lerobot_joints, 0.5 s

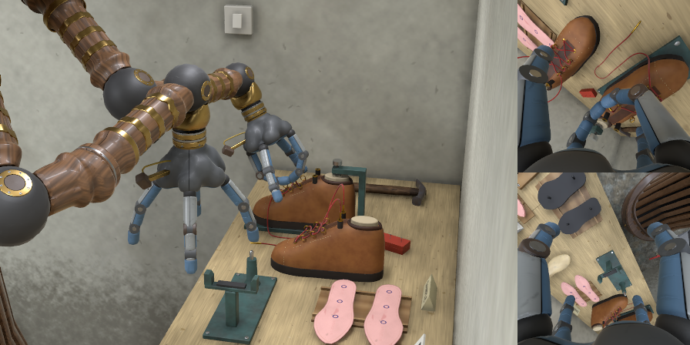R joints 73 61 -103 133 60 -101 -29, 467 -260 1074, 0 0 -100, 0 100 0, 195, tips 0 -110 179, 109 0 179, 0 109 179, -109 0 179. L joints -52 58 110 107 -22 -85 -84, 681 246 952, 45 -25 -86, -83 23 -50, 0, tips 0 7 163, 118 0 176, 0 -9 164, -121 0 175. Torso joints 547. Base. Camera 549 -1653 1790, 3 92 -39, 100 -3 -1
{"right_j1.pos": 72.7, "right_j2.pos": 61.3, "right_j3.pos": -103.0, "right_j4.pos": 133.4, "right_j5.pos": 60.3, "right_j6.pos": -100.8, "right_j7.pos": -28.9, "right_grip.pos": 100, "right_thumb_x.pos": 0.0, "right_thumb_y.pos": -109.6, "right_thumb_z.pos": 178.9, "right_index_x.pos": 109.4, "right_index_y.pos": 0.0, "right_index_z.pos": 179.0, "right_middle_x.pos": 0.0, "right_middle_y.pos": 109.4, "right_middle_z.pos": 179.0, "right_ring_x.pos": -109.4, "right_ring_y.pos": 0.0, "right_ring_z.pos": 179.0, "left_j1.pos": -52.3, "left_j2.pos": 57.5, "left_j3.pos": 110.3, "left_j4.pos": 106.9, "left_j5.pos": -21.8, "left_j6.pos": -85.1, "left_j7.pos": -83.6, "left_grip.pos": 0, "left_thumb_x.pos": 0.0, "left_thumb_y.pos": 7.3, "left_thumb_z.pos": 163.0, "left_index_x.pos": 118.3, "left_index_y.pos": -0.1, "left_index_z.pos": 175.9, "left_middle_x.pos": -0.4, "left_middle_y.pos": -8.9, "left_middle_z.pos": 163.6, "left_ring_x.pos": -121.4, "left_ring_y.pos": 0.0, "left_ring_z.pos": 174.8, "t1.pos": 547.0, "forward.pos": 0.0, "left.pos": 0.0, "turn_left.pos": 0.0}

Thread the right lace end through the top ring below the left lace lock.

{"right_j1.pos": 72.8, "right_j2.pos": 61.3, "right_j3.pos": -103.0, "right_j4.pos": 133.4, "right_j5.pos": 60.3, "right_j6.pos": -100.8, "right_j7.pos": -28.9, "right_grip.pos": 100, "right_thumb_x.pos": 0.0, "right_thumb_y.pos": -109.6, "right_thumb_z.pos": 178.9, "right_index_x.pos": 109.4, "right_index_y.pos": 0.0, "right_index_z.pos": 179.0, "right_middle_x.pos": 0.0, "right_middle_y.pos": 109.4, "right_middle_z.pos": 179.0, "right_ring_x.pos": -109.4, "right_ring_y.pos": 0.0, "right_ring_z.pos": 179.0, "left_j1.pos": -53.6, "left_j2.pos": 63.2, "left_j3.pos": 109.7, "left_j4.pos": 117.4, "left_j5.pos": -27.6, "left_j6.pos": -98.9, "left_j7.pos": -81.6, "left_grip.pos": 0, "left_thumb_x.pos": 0.0, "left_thumb_y.pos": -7.4, "left_thumb_z.pos": 149.5, "left_index_x.pos": 115.9, "left_index_y.pos": -0.1, "left_index_z.pos": 177.0, "left_middle_x.pos": -0.4, "left_middle_y.pos": 15.1, "left_middle_z.pos": 141.2, "left_ring_x.pos": -115.9, "left_ring_y.pos": 0.0, "left_ring_z.pos": 176.9, "t1.pos": 546.8, "forward.pos": 0.0, "left.pos": 0.0, "turn_left.pos": 0.0}
